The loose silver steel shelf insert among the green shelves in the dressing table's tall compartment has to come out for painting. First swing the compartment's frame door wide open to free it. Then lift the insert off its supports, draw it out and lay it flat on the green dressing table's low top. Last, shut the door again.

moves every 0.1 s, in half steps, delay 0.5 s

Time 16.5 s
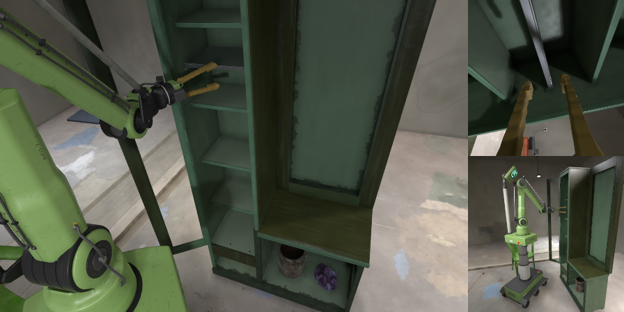C538 R477593486578498563500400497056e406504343

hold
hold
R503498500
hold
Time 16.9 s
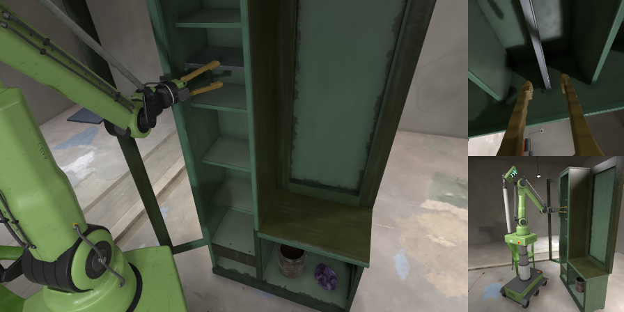C538 R479592486578496563497400498056e407504344

hold
hold
R509496502500500500497
R518496509500500500496
R533496522
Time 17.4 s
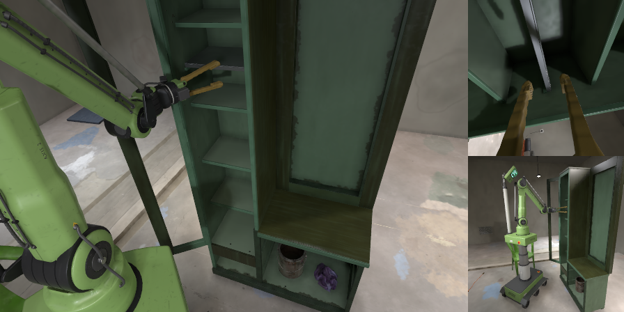C538 R479592487578496563497400497056e407504345

R546494532
R557494540500500500496
R561492545500500500490
R559494544
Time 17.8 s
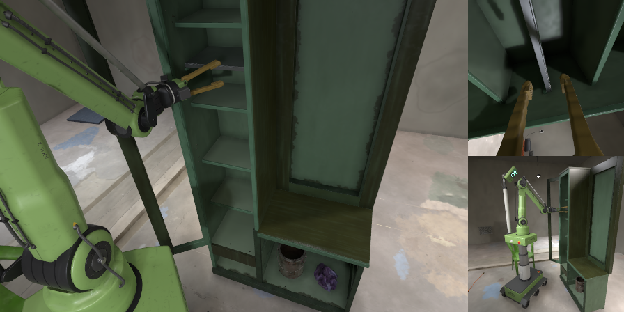C538 R481592488578496563497400498056e407504346

R554496538
R543494529
R533494522
R520496513
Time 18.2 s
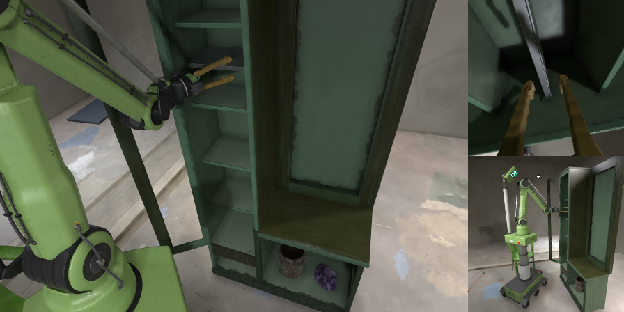C538 R492591497578496563497400498043e411506354

R512498507
hold
hold
R501496496500502500460
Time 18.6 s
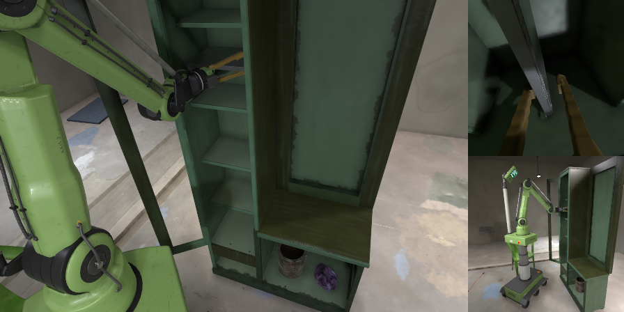C538 R502590505578497563497400498042e415507361

R502498497500502500460
R502498497500500500460
hold
hold
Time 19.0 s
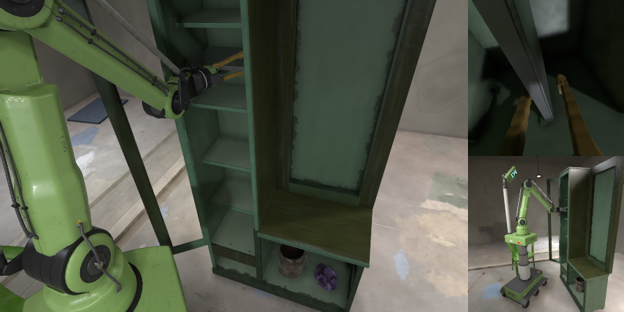C538 R503590506578497563497400498042e416507363

hold
R501498498502500501464
hold
R502498497500500500500
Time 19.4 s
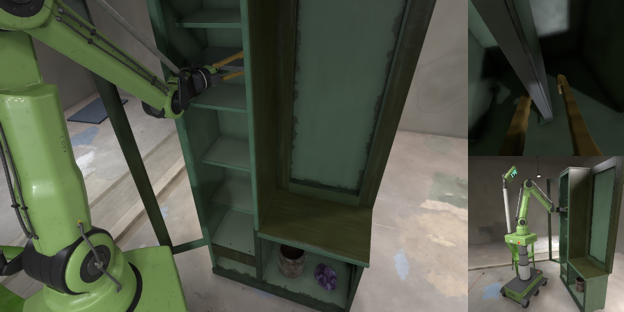C538 R503590506578497562497400498042e415507363

hold
hold
hold
hold
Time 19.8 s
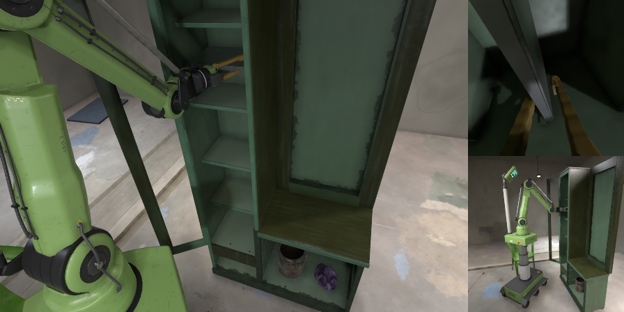C538 R503590506578497562498400497010e415507362

R502494497503500502500
R502490497506500505500
R502484497511500508500
R501480496516500512500
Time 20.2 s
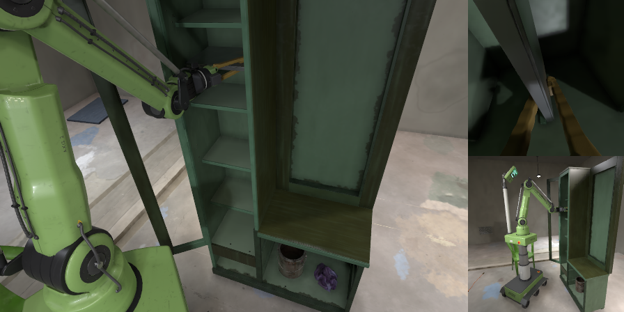C538 R503590506578496562497400498002e415507363

R502478494520500517500
R500478493519500522500
R498478489516500525500
R495480486515500526500
